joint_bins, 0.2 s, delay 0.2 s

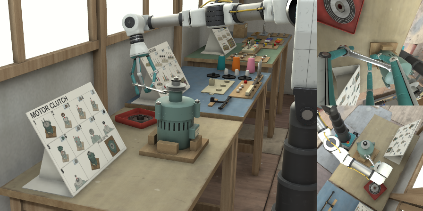R joints 81 33 -85 30 -84 98 27, 638 -324 198, -27 18 -94, -83 46 33, 38, tips 0 -64 199, 4 2 198, -6 2 199. Torso joints 405. Base. Camera 59 1417 696, 28 -91 -29, -96 -29 1

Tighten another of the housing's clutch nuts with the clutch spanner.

127 131 128 135 128 127 132 52 128 128 128 129 128 128 128 128 128 128 128 128 128
